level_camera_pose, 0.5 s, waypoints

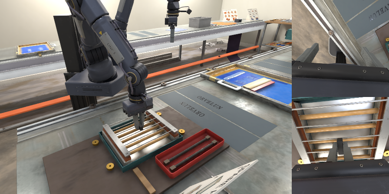R -41 457 599, 0 100 0, -83 0 -55, 13. L 150 213 1111, 0 100 0, -13 0 -99, 110. Base. Camera 544, -1 48 88, 100 3 0
R490614400500600500417500445013 L537553528500600500487500401110 B500500500

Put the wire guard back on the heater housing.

R490617400500600500416500446001 B500500501
